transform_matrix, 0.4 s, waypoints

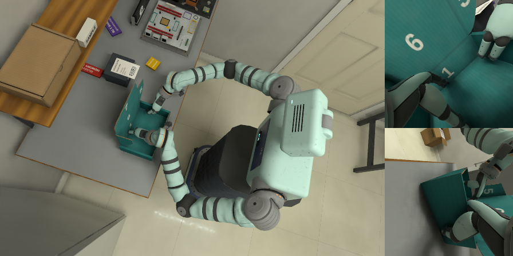R 577 -83 839, 49 6 -87, 1 100 8, 3, tips 10 32 103, 18 48 104, 3 49 104. L 566 55 844, 4 -7 -100, -100 -1 -4, 81, tips 13 11 103, 18 -89 104, 4 -90 105. Base. Camera 451 331 1961, -8 -33 -94, -94 -29 19
right matrix: -0.872 0.006 0.490 0.577 0.043 0.997 0.064 -0.083 -0.488 0.077 -0.869 0.839; gripper: 0.003; thumb: 0.010 0.032 0.103; index: 0.018 0.048 0.104; middle: 0.003 0.049 0.104
left matrix: 0.004 -0.999 0.041 0.566 -0.998 -0.006 -0.068 0.055 0.068 -0.041 -0.997 0.844; gripper: 0.081; thumb: 0.013 0.011 0.103; index: 0.018 -0.089 0.104; middle: 0.004 -0.090 0.105
base: 0.000 0.000 0.000

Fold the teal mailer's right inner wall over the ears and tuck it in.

right matrix: -0.871 0.003 0.492 0.577 0.042 0.997 0.069 -0.084 -0.490 0.080 -0.868 0.837; gripper: 0.000; thumb: 0.017 0.062 0.086; index: 0.016 0.029 0.094; middle: 0.004 0.038 0.099
left matrix: 0.003 -0.999 0.040 0.567 -0.998 -0.006 -0.068 0.053 0.068 -0.040 -0.997 0.842; thumb: 0.012 0.010 0.103; index: 0.018 -0.089 0.105
